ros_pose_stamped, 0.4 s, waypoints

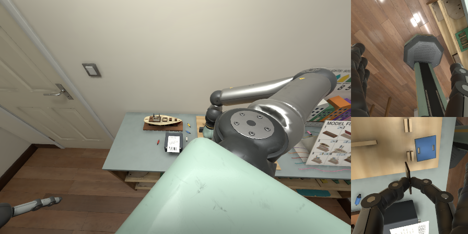R 178 -458 114, -10 13 -99, -58 80 16, 0, tips 0 -7 144, 23 88 141, 0 7 146, -23 87 141. L 431 222 303, 0 0 -100, 0 -100 0, 126, tips 0 76 145, 23 -74 147, 0 -74 147, -23 -74 147. Base. Head -51 49. Camera 101 -62 766, 42 -51 -75, -78 -63 0
right_pose: {position: {x: 0.1782, y: -0.4576, z: 0.1137}, orientation: {x: 0.306, y: -0.948, z: -0.078, w: 0.027}}
right_gripper: {position: 0.0000}
right_thumb: {thumb_x: 0.0000, thumb_y: -0.0074, thumb_z: 0.1439}
right_index: {index_x: 0.0230, index_y: 0.0879, index_z: 0.1406}
right_middle: {middle_x: 0.0000, middle_y: 0.0066, middle_z: 0.1461}
right_ring: {ring_x: -0.0230, ring_y: 0.0866, ring_z: 0.1411}
left_pose: {position: {x: 0.4312, y: 0.2222, z: 0.3031}, orientation: {x: -1.000, y: 0.000, z: 0.001, w: 0.000}}
left_gripper: {position: 0.1261}
left_thumb: {thumb_x: 0.0000, thumb_y: 0.0757, thumb_z: 0.1449}
left_index: {index_x: 0.0230, index_y: -0.0740, index_z: 0.1465}
left_middle: {middle_x: 0.0000, middle_y: -0.0740, middle_z: 0.1465}
left_ring: {ring_x: -0.0230, ring_y: -0.0740, ring_z: 0.1466}
base: {forward: 0.0000, left: 0.0000, turn_left: 0.000}
head: {pan: -0.889, tilt: 0.850}

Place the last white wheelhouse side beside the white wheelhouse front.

right_pose: {position: {x: 0.2665, y: -0.4739, z: 0.1437}, orientation: {x: 0.311, y: -0.947, z: -0.079, w: 0.027}}
right_gripper: {position: 0.0001}
right_thumb: {thumb_x: 0.0000, thumb_y: 0.0120, thumb_z: 0.1324}
right_index: {index_x: 0.0230, index_y: 0.0866, index_z: 0.1415}
right_middle: {middle_x: 0.0000, middle_y: -0.0247, middle_z: 0.1248}
right_ring: {ring_x: -0.0230, ring_y: 0.0811, ring_z: 0.1436}
left_pose: {position: {x: 0.4320, y: 0.2219, z: 0.3028}, orientation: {x: -1.000, y: 0.000, z: 0.001, w: 0.000}}
base: {forward: 0.0001, left: 0.0000, turn_left: 0.000}
head: {pan: -0.887, tilt: 0.850}
